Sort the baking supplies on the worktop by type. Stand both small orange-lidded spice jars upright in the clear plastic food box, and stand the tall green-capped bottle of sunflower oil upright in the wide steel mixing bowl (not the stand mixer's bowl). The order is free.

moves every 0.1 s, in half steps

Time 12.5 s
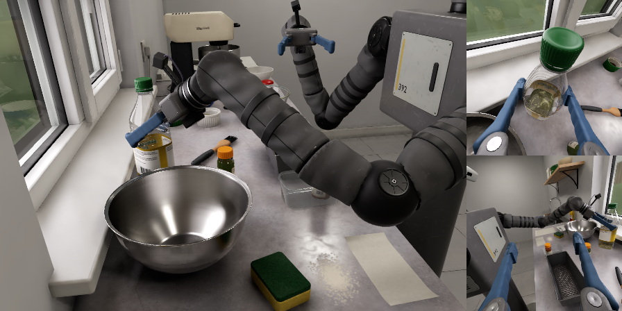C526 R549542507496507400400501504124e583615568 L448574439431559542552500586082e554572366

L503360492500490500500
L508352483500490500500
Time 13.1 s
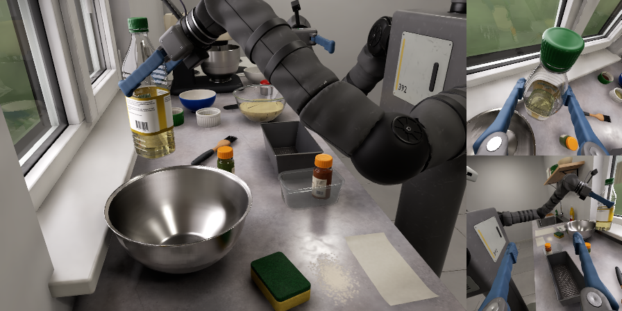C526 R549542507496507400400501504124e583615568 L452542429427559535543500590082e551551361

L555460371500486500500e554492414
L560490364500484500500
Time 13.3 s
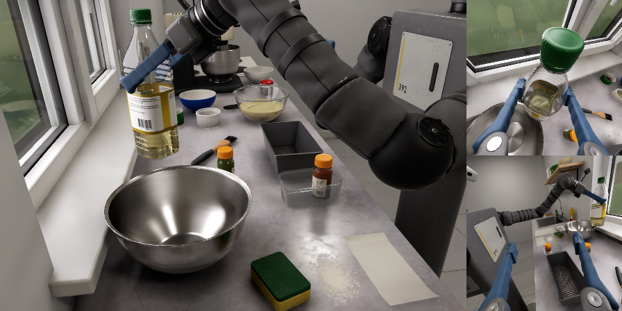C526 R549542507496507400400501504124e583615568 L456539420426559532539500592082e554549355

L560518364500484500500
L558540366500486500500
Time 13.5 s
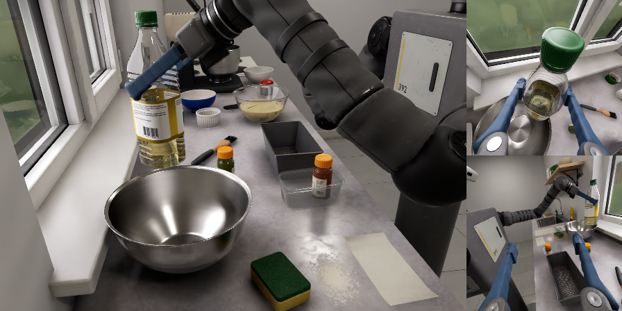C526 R549542507496507400400501504124e583615568 L461540409424558529535500594082e559551348

L555562373500486500500
L549582385500488498500
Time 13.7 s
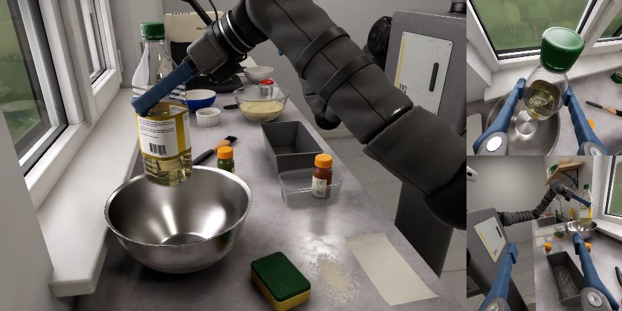C526 R549542507496507400400501504124e583615568 L464544402423558527533500594082e566554341

L539596408500490498500
L530602433500492498500
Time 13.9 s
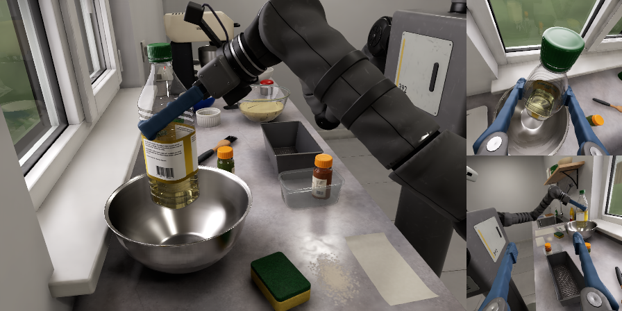C526 R549542507496507400400501504124e583615568 L468552392422558524530500596082e573559335

L519590460
L510570479
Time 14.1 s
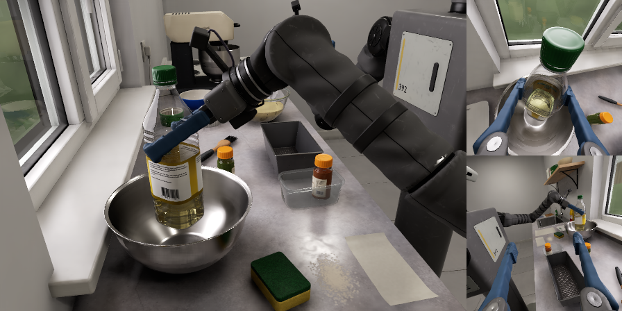C526 R549542507496507400400501504124e583615568 L469560389422558523528500596082e578563333

L505542491
hold
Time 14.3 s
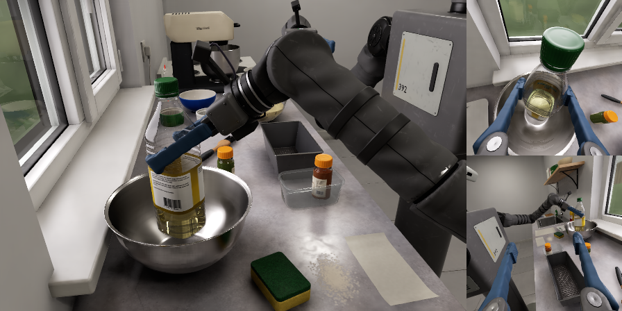C526 R549542507496507400400501504124e583615568 L470563388422559523528500596082e580566332

hold
hold
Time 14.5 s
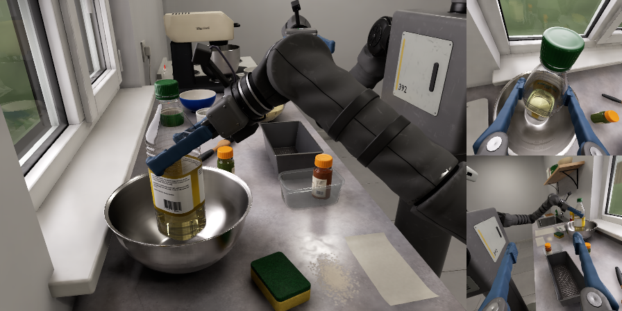C526 R549542507496507400400501504124e583615568 L470564388422559523528500596082e580566332

hold
hold
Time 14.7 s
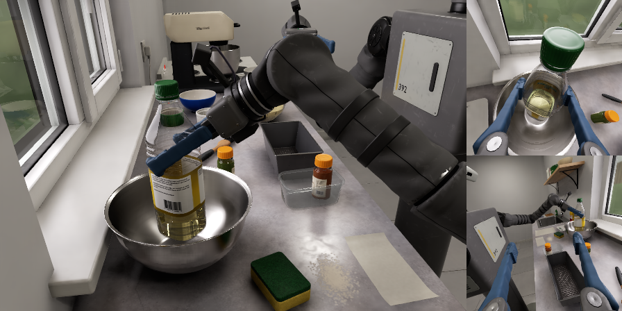C526 R549542507496507400400501504124e583615568 L470564388422559523528500596082e580566332

L500520500
L500540500
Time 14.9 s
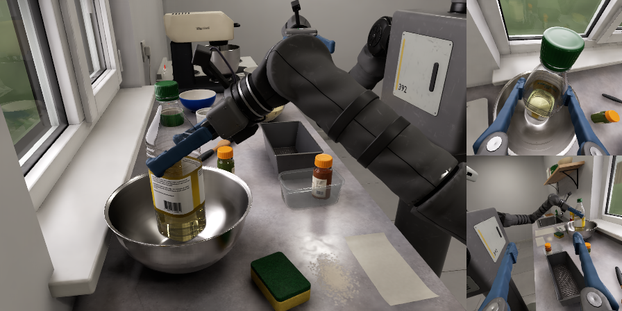C526 R549542507496507400400501504124e583615568 L470565388422559523528500596082e581566332

L502562500
L502568500
